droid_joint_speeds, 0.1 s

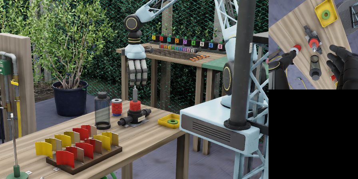R joints 37 33 50 109 -32 53 -126, 671 18 232, 0 0 -100, -91 42 0, 105, tips 0 -70 176, 30 61 178, 0 58 178, -30 60 178. Torso joints 513. Camera -770 1302 745, 72 -64 -28, -66 -75 0

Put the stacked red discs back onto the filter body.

[0.05, 0.17, 0.19, -0.38, -0.06, 0.35, -0.66, 0.40, 0.000, 0.028, -0.001, 0.000, -0.032, -0.001, 0.000, 0.025, 0.000, 0.000, -0.023, 0.000, 0.002]
